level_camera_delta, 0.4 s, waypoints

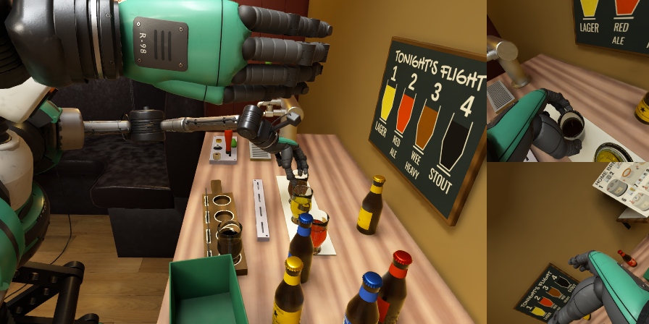R 20 21 327, 56 4 83, 83 6 -56, 96, tips 15 -12 123, 21 106 124, 4 106 125, -13 107 122, -28 104 102. L 162 417 736, 39 89 -22, -49 0 -87, 51, tips 15 -13 125, 24 -79 126, 7 -79 125, -10 -40 66, -21 -39 60. Base. Camera 509, 1 46 89, 100 -3 0

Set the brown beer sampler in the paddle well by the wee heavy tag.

R500500500 L500502500500500500479t500498499i499504500m500508500r500500500l500500500 B500500500
